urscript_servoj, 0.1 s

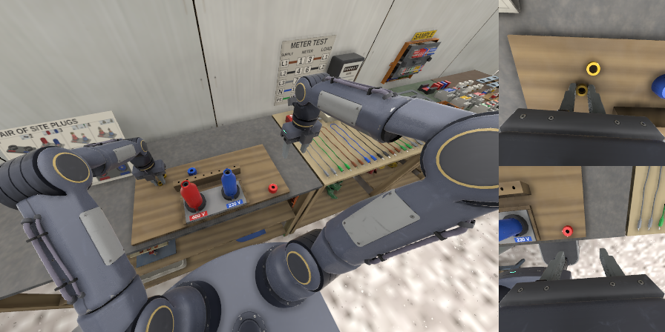R joints -6 0 -9 101 -21 78 1, 370 -312 249, 0 0 -100, 0 -100 0, 63. L joints -6 50 -11 76 -15 55 4, 573 220 33, 0 0 -100, -5 -100 0, 21. Torso joints 530. Base. Camera 44 -26 677, 58 -21 -78, -34 -94 0
servoj([-0.0971, 0.0079, -0.1528, 1.7694, -0.3582, 1.3575, 0.0153]) # right
rq_move(110) # right
servoj([-0.0983, 0.8687, -0.1857, 1.3234, -0.2545, 0.9648, 0.0746]) # left
rq_move(207) # left
set_torso([0.530])
set_base([0.000, 0.000, 0.0000])

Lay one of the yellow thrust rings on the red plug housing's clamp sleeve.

servoj([-0.1238, 0.8225, -0.1865, 1.3391, -0.2545, 1.0013, 0.0856]) # left
rq_move(254) # left
set_base([0.000, 0.000, -0.0004])
